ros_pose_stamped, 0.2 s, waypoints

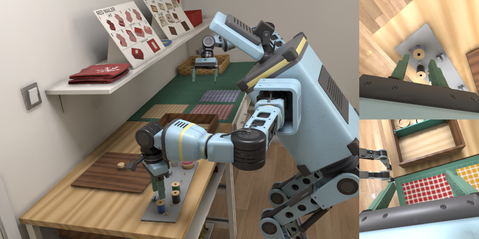R 529 -278 212, -2 56 -83, 100 4 0, 110. L 393 580 91, 1 -1 -100, 76 -65 1, 44. Base. Camera -147 1464 749, 41 -83 -37, -91 -40 -11
right_pose: {position: {x: 0.5290, y: -0.2778, z: 0.2122}, orientation: {x: -0.662, y: -0.689, z: -0.205, w: 0.210}}
right_gripper: {position: 0.1100}
left_pose: {position: {x: 0.3926, y: 0.5795, z: 0.0912}, orientation: {x: 0.908, y: 0.419, z: 0.002, w: 0.006}}
left_gripper: {position: 0.0442}
base: {forward: 0.0000, left: 0.0000, turn_left: 0.000}

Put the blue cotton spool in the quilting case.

right_pose: {position: {x: 0.5288, y: -0.2777, z: 0.2120}, orientation: {x: -0.662, y: -0.689, z: -0.204, w: 0.210}}
left_pose: {position: {x: 0.3933, y: 0.5807, z: 0.0782}, orientation: {x: 0.908, y: 0.419, z: 0.002, w: 0.005}}
base: {forward: 0.0000, left: -0.0001, turn_left: 0.000}
